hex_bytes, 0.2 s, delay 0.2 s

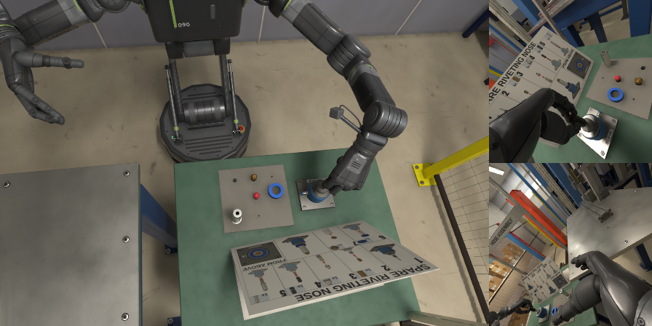R -314 525 344, 95 24 -19, -23 13 -97, 96, tips 15 -12 123, 21 106 124, 4 106 125, -13 107 122, -28 104 102. L 297 764 240, 0 100 0, 46 0 89, 10, tips 20 -33 124, 24 -61 126, 6 -55 124, -10 -43 55, -22 -42 51. Base. Camera 911, 7 93 35, 100 -7 0

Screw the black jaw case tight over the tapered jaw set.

8007FC7FB8008008000008008008008008008008008008008008008008008008007FD8027F5800800800DF081A86882080C7A68168007C6810800800800800800800800800800
